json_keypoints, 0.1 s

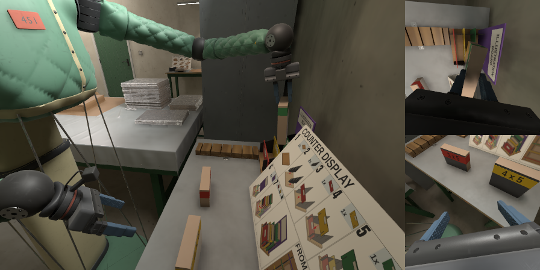R 416 -205 107, 54 45 -71, 72 -68 12, 110. L 848 240 300, 21 -4 -98, 95 -22 21, 31. Base. Camera 696 -494 500, -20 88 -44, 98 20 -4
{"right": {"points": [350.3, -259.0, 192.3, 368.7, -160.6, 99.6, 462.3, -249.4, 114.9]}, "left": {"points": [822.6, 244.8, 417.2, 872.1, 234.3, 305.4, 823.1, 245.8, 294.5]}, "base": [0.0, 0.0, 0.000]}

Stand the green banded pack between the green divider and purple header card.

{"right": {"points": [350.0, -259.2, 192.3, 368.4, -160.7, 99.7, 462.0, -249.6, 115.0]}, "left": {"points": [847.4, 248.6, 419.1, 896.4, 244.8, 307.2, 851.2, 248.3, 296.9]}, "base": [0.0, 0.0, -0.001]}
